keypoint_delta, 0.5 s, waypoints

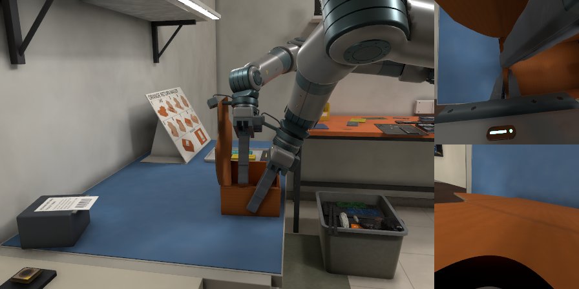R 59 280 815, -5 91 -42, 14 42 90, 0. L 83 344 804, -44 90 5, 15 1 99, 9. Base. Camera 374, 0 23 97, 100 2 0

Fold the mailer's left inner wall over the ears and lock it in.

R500523498500499498500499498 L502504501500499494501499503
